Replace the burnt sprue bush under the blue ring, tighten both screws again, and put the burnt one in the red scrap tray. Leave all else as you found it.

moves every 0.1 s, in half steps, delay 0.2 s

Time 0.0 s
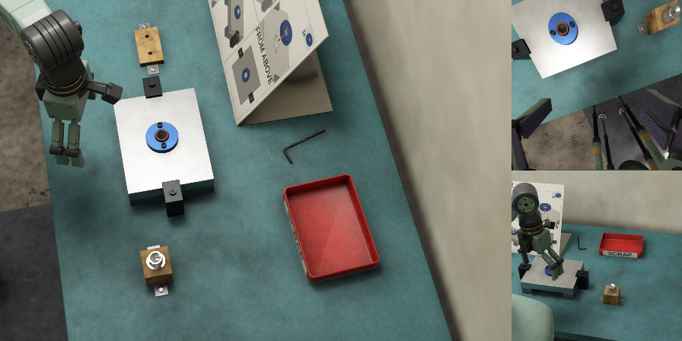C564 R439819429503600496485497401120e382796492

hold
B505500500
B519500500
B534500501
B544500501
B544500501
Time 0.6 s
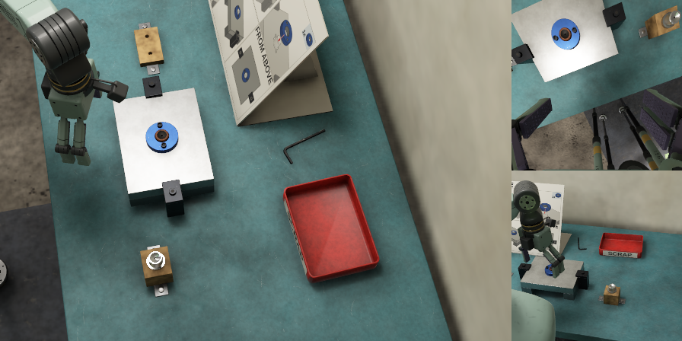C564 R446819431503600496485497401120e389796494

B534500500
B518500500
hold
hold
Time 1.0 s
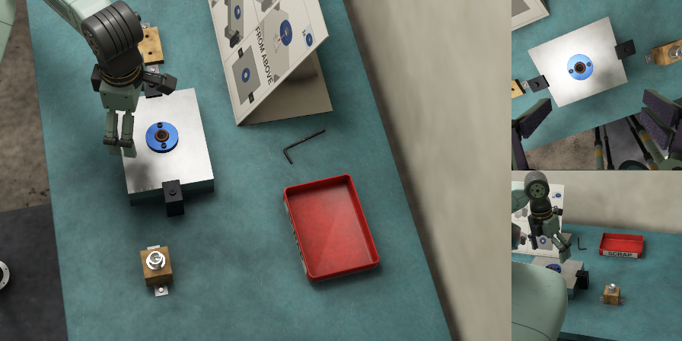C564 R461820434503600496485497401120e403796497

hold
hold
hold
hold
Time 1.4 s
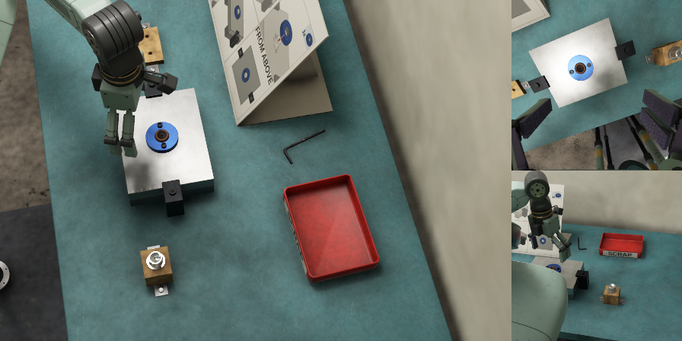C564 R460819434503600496485497401120e403796497

R520504500503516493496
R540510498505534483487e522516501
R560516498510550476500e513506499
R572516499515562472485e521512498
R581518499520568469500e532528501
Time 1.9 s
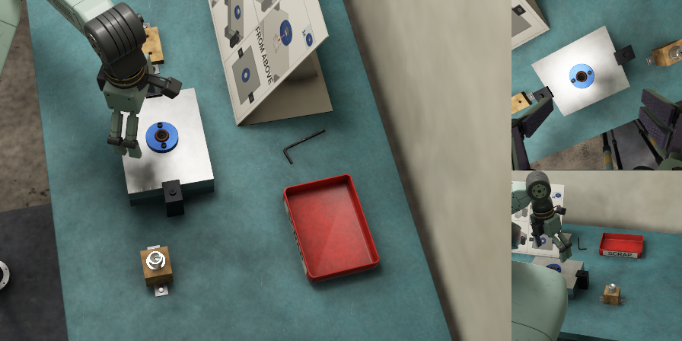C564 R466821434511599498468502405111e406798497

R580520498522566470488
R581518501526566472500
R577518503529564478487
R576522505531564485500
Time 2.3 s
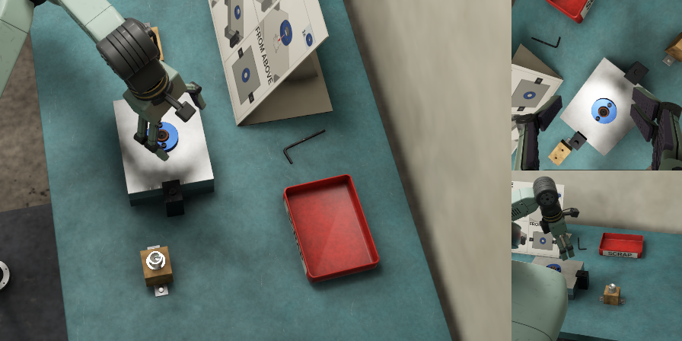C564 R483825434532595502429525434093e413804497

R576524507531562494487
R574524511530562500500
R573526513530564507487
R571528518528562515500
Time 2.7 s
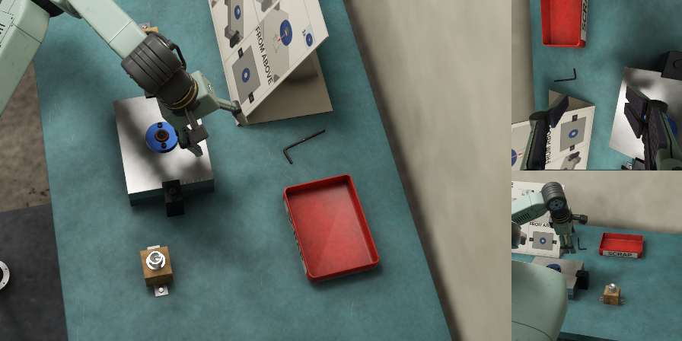C564 R500829435540591506411541482077e421808494

R572530521528564521488
R570530524523564528500
R569532526519564532488
R567534527514564537500
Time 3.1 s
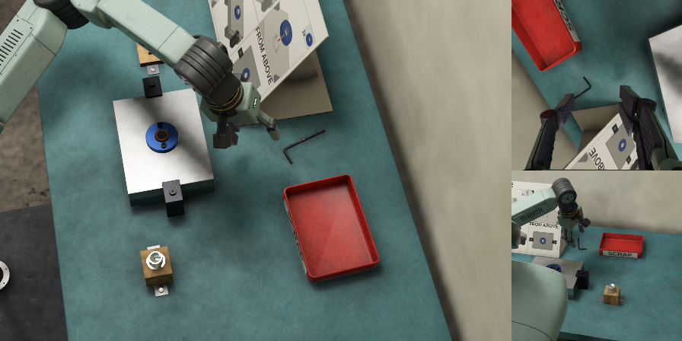C564 R516836439531595507410527533061e433809487

R563532526512562536490e566486429
R559528524508558532500e564486423
R550522520504550526496
R535516515503536519500
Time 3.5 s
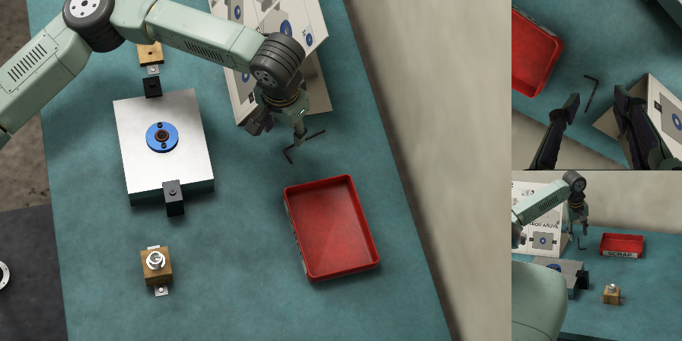C564 R530843445507600507432499574046e448808472

R518508508501520512500
R507502503
R504502502500502500500
hold
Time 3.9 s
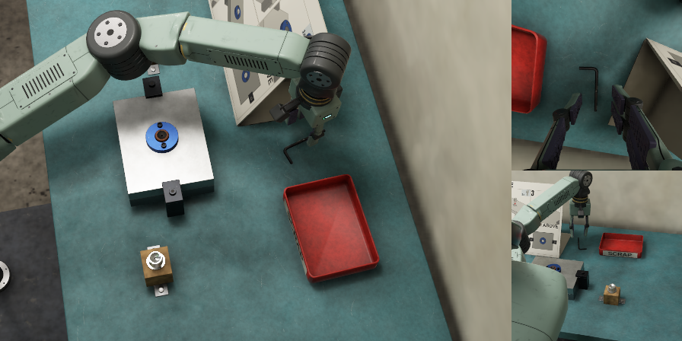C564 R537846447495600507452491587044e455809463

hold
R499508502499500497494
R497518501497500497484
R497528503495500498500
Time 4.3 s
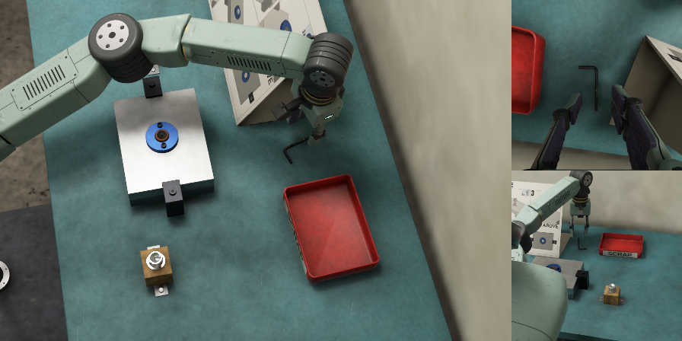C564 R537846448496600507452492587044e454809464

R499534502493502497480
R498538504491500496500
R498536504491500496500
R498530504
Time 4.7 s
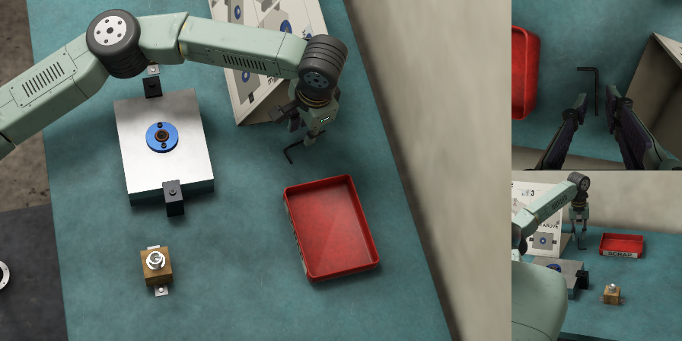C564 R536853448498600503453497588019e452814469

R500522500
R500516500
R500512500
hold
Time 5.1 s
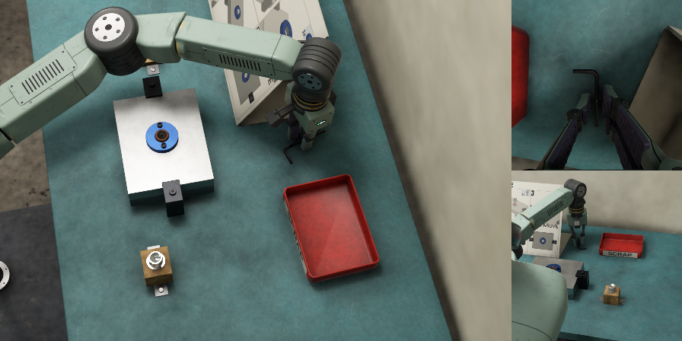C564 R536858449500600500453500588018e451816472

R499510502500500500491
R499510502500500500491
R500510500499500502491
R501510498500500500493
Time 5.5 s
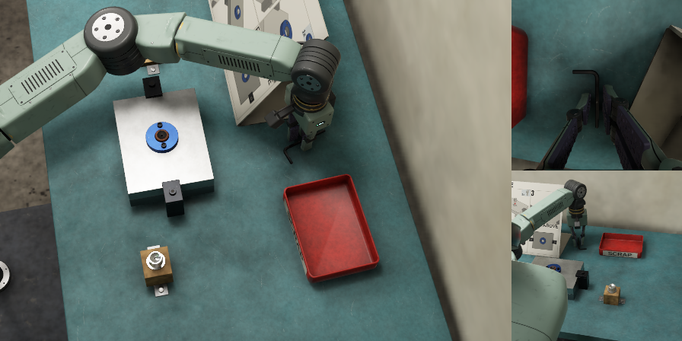C564 R536859449501600500453500588016e451817472

R502510496500500500491
hold
R501508498
hold
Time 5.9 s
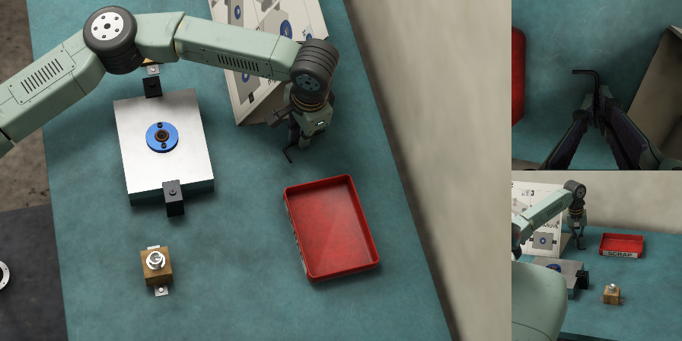C564 R536859449500600500452500588006e451817472

hold
hold
R501492498
R497470497
R482436492500502500500
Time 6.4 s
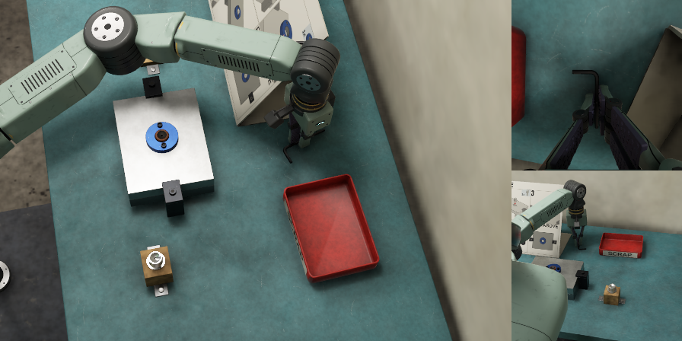C564 R536858449500600500452500588005e451816472

R462416488500504500500e479450508
R445414482500506500500e464436517
R430426476499508502500
R411452469499510502500
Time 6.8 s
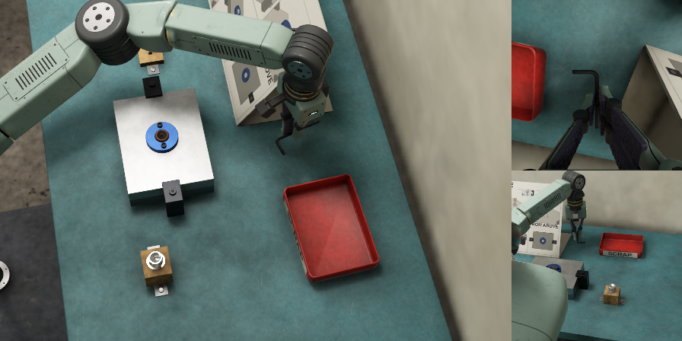C564 R529842446501600500455500589005e446806474

R397478466499512502500
R388490462499512502500
R386496461498512504500
R385500458498514504500
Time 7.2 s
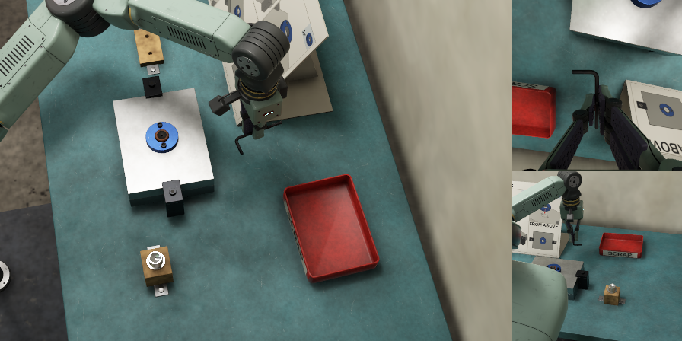C564 R507835438502600501463500593005e433801484

R384500460498514504500
R383500459498512504500
R386504461498512504500
R400510465498510504500e462500521
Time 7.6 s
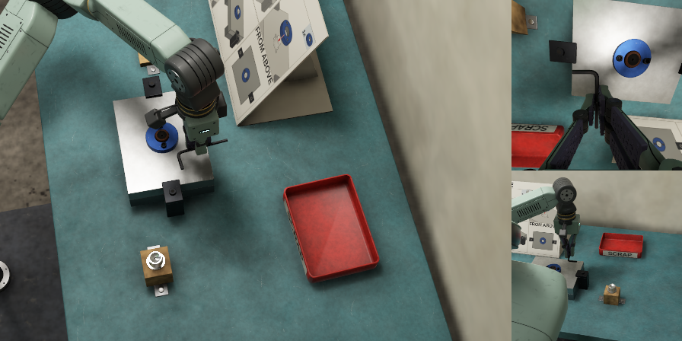C564 R478835428501600501473500596005e421801492

R421516472498508504500e471502516
R443516479
R464512486499504502500
R484506493
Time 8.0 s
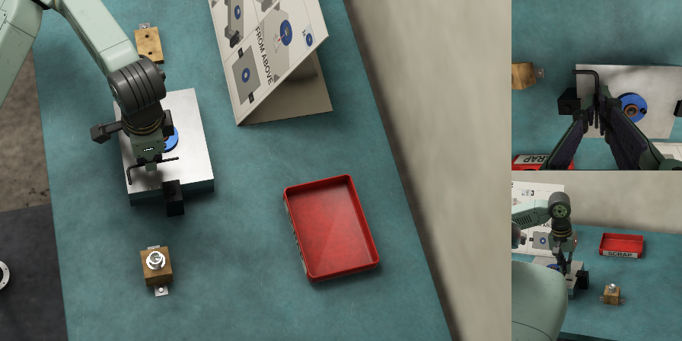C564 R464838423501600501478500597005e415802495

hold
hold
hold
R499516502
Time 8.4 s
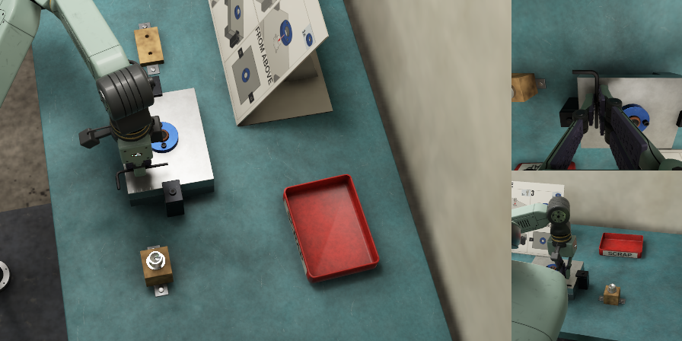C564 R462839422500600500479500598005e414802495

R498530504
R499526502
R500514500500500500510
R500506500500500500508
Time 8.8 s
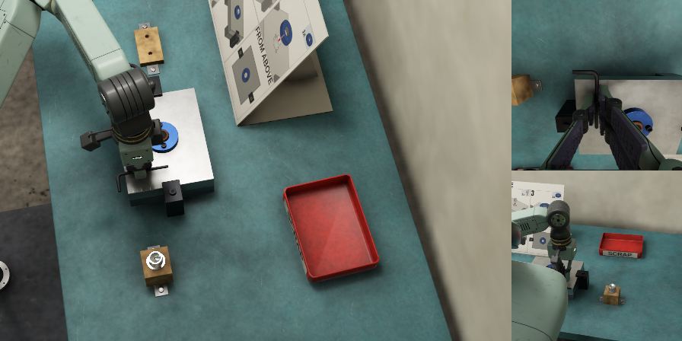C564 R461844423500600500479500598005e414804496

hold
hold
hold
R500504500
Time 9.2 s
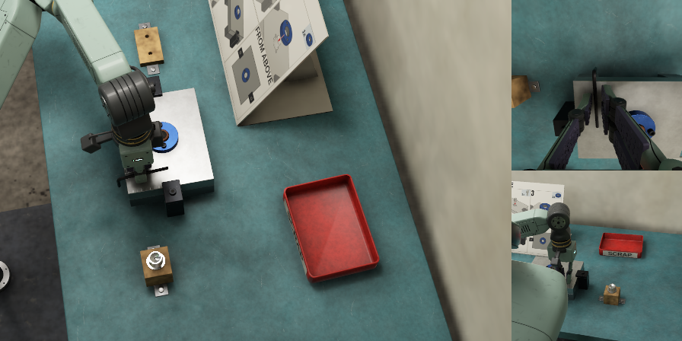C564 R461844423500600500479500598014e414805497

R500506500500500500486
hold
R500504500
hold
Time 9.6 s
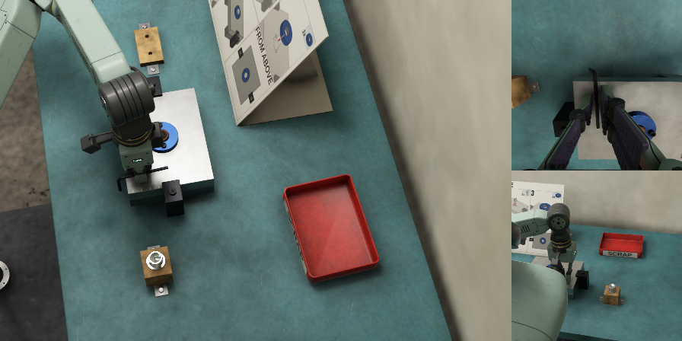C564 R461845423500600500479500598006e414805497

hold
hold
hold
hold
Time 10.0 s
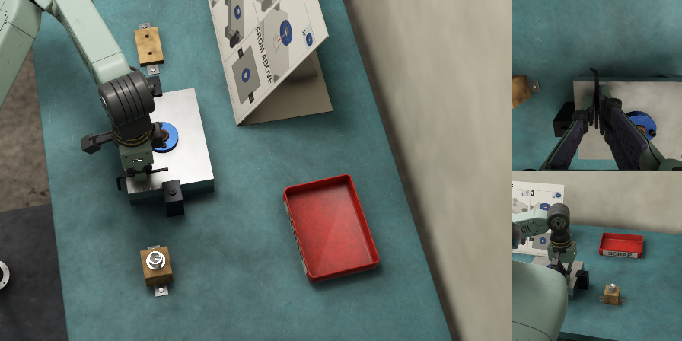C564 R461845423500600500479500598005e414805497

R500502500500500500510
R500500500500500500508
hold
hold
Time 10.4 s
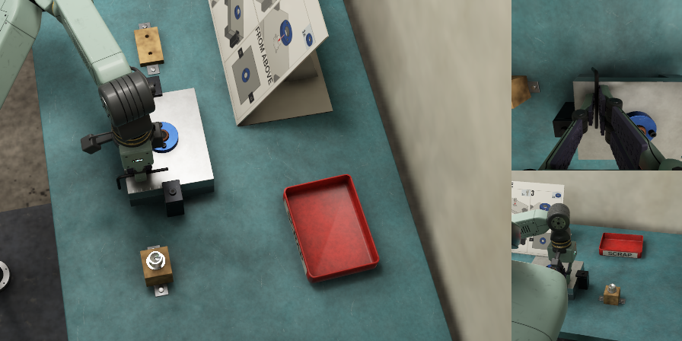C564 R461845423500600500479500598012e414805497

hold
hold
hold
hold
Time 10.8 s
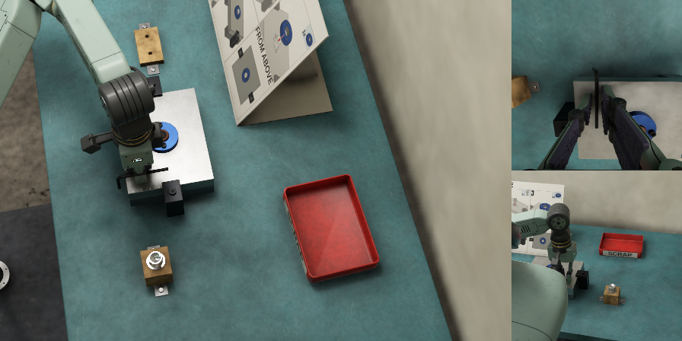C564 R461844423500600500479500598014e414805497

hold
hold
hold
hold
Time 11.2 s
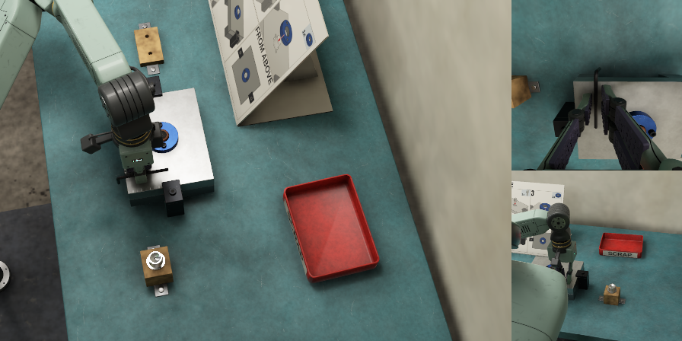C564 R461844423500600500479500598014e414805497

R500504500500500500493
R500504500500500500493
R500504500500500500493
hold
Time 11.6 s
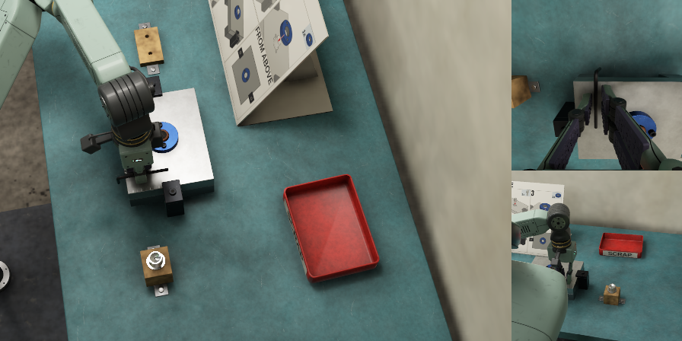C564 R461845423500600500479500598014e414805497

hold
hold
R500504500500500500494
hold
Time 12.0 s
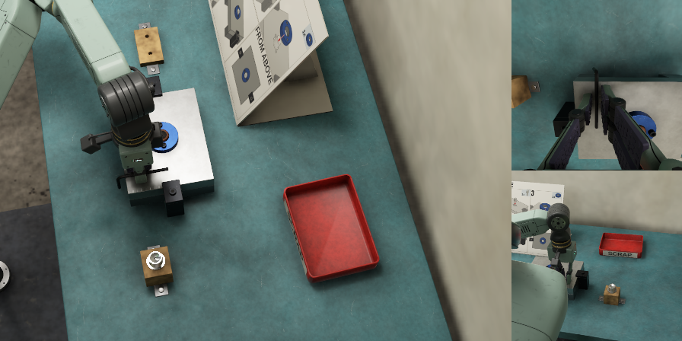C564 R461845423500600500479500598007e414805497

hold
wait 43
R500484500
R500464500
R500442500
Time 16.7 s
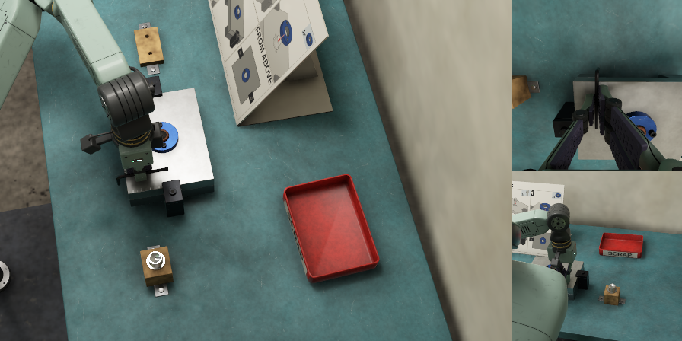C564 R461844423500600500479500598005e414805497

R504434506500494500500
R522450529500464500500e477462492
R541478555500432500500e461464498
R552492571500412500500e459466499
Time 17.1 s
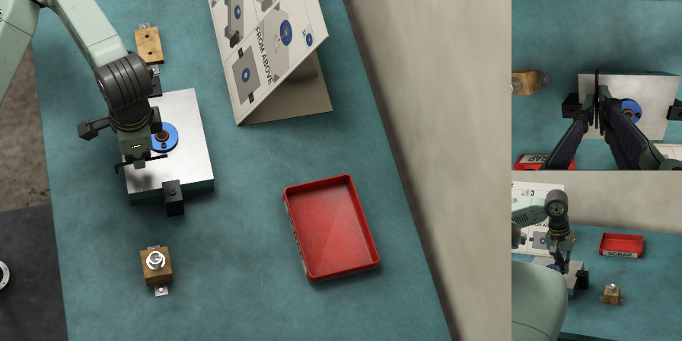C564 R463831425500600500468500595005e412798495

R549498572500408500500e464468497
R543502565500414500500e469470495
R533502554501428498500e487492499
R525502537501450498500e504514506
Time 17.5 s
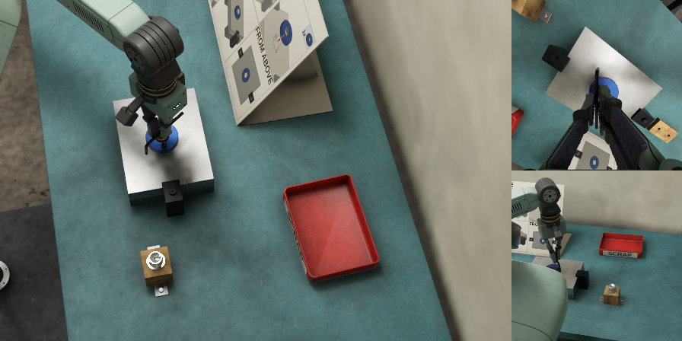C564 R474831440499600499417500555005e404791494

R514502522500470500500e507514505
R507502510502484501500
hold
R500500500501500498500
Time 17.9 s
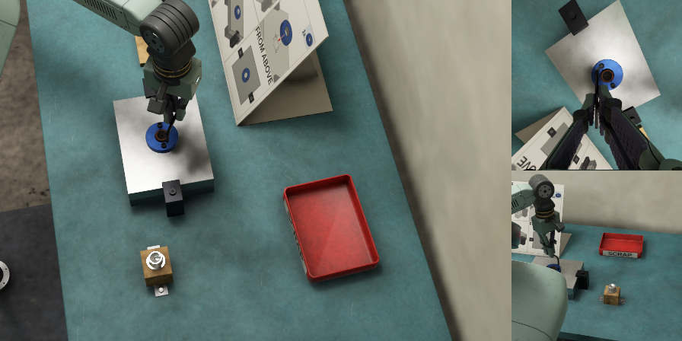C564 R477831446499600500405500530005e405793495

R500500500
hold
R495502498499502497500
R490504498497504492500
